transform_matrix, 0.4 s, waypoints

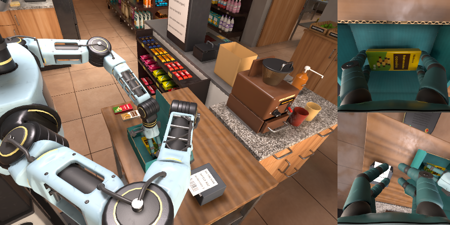R 408 -288 221, 0 0 -100, -21 98 0, 18, tips 19 -17 131, 19 17 131, -19 17 131, -19 -17 131. L 441 -57 55, 5 -1 -100, 9 100 0, 106, tips 19 60 131, 19 -62 132, -19 -61 132, -19 61 132. Base. Camera 145 -584 792, 44 60 -66, 84 -54 6
right matrix: -0.977 -0.214 -0.002 0.408 -0.214 0.977 -0.001 -0.288 0.002 0.000 -1.000 0.221; gripper: 0.018; thumb: 0.019 -0.017 0.131; index: 0.019 0.017 0.131; middle: -0.019 0.017 0.131; ring: -0.019 -0.017 0.131
left matrix: -0.995 0.088 0.048 0.441 0.088 0.996 -0.007 -0.057 -0.048 -0.002 -0.999 0.055; gripper: 0.106; thumb: 0.019 0.060 0.131; index: 0.019 -0.062 0.132; middle: -0.019 -0.061 0.132; ring: -0.019 0.061 0.132
base: 0.000 0.000 0.000

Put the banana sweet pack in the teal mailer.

right matrix: -0.977 -0.214 -0.002 0.408 -0.214 0.977 -0.001 -0.287 0.002 0.000 -1.000 0.221; index: 0.019 0.018 0.131; middle: -0.019 0.018 0.131; ring: -0.019 -0.018 0.131
left matrix: -0.994 0.093 0.054 0.443 0.093 0.996 -0.010 -0.056 -0.055 -0.005 -0.998 0.020; gripper: 0.111; thumb: 0.019 0.064 0.131; index: 0.019 -0.064 0.132; middle: -0.019 -0.063 0.132; ring: -0.019 0.064 0.132
base: 0.000 0.000 0.001
